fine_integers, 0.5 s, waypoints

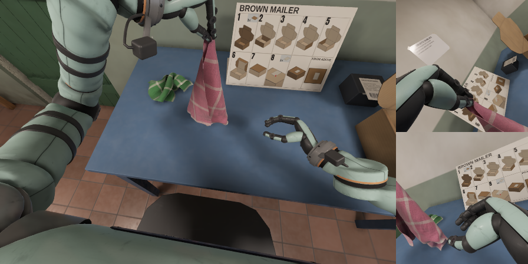R 372 -140 176, 16 91 -37, 99 -16 3, 21, tips 12 23 105, 18 56 105, 3 56 105. L 437 37 382, 33 -38 -87, -58 64 -50, 0, tips 13 -34 105, 18 -40 105, 3 -40 107. Base. Head 9 54. Camera 121 10 563, 48 9 -87, 15 -99 -2
37176,-14012,17552,-16166,-14069,-11236,2090,1236,2269,10453,1751,5629,10504,316,5608,10490,43728,3661,38159,-10279,26808,-7227,0,1265,-3395,10548,1849,-4045,10494,338,-4025,10665,0,0,0,1494,9480

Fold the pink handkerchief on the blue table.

37210,-14001,17722,-16338,-13187,-11558,2087,1253,2262,10451,1748,5634,10502,319,5614,10487,43952,3628,39697,-10265,26795,-7257,0,1390,-4881,10041,1684,-3238,10232,393,-3461,10368,0,67,1,1488,9480
